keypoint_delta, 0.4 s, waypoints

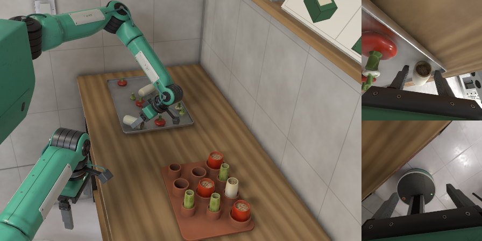R -229 814 753, 0 100 0, -19 0 -98, 110. L -126 975 1371, -62 76 16, -45 -18 -88, 58. Base. Camera 1854, 3 57 82, 100 -5 0

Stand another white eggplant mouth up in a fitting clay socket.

R500500499500500501500500501 L500500500511503522489495478 B500499500
